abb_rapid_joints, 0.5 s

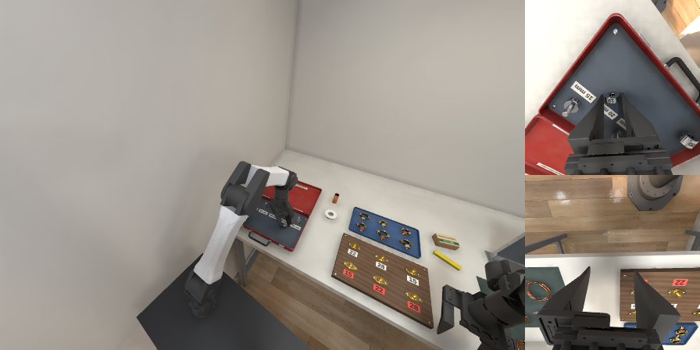R joints 0 26 94 59 91 1, 397 -302 76, 1 -1 -100, 1 100 -1, 75. L joints -1 44 79 59 86 54, 467 261 22, -4 -8 -100, -83 56 -1, 31. Camera 22 51 713, 62 46 -64, 60 -80 0
T_ROB_R: MoveAbsJ [0.0,26.0,94.4,58.8,90.8,0.6], vmax, fine, tool0;
T_ROB_R: g_MoveTo 75.0;
T_ROB_L: MoveAbsJ [-1.3,44.0,79.1,59.2,85.7,54.2], vmax, fine, tool0;
T_ROB_L: g_MoveTo 31.4;

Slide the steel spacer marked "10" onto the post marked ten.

T_ROB_L: MoveAbsJ [-1.3,43.9,79.3,58.9,85.7,54.3], vmax, fine, tool0;
T_ROB_L: g_MoveTo 21.4;
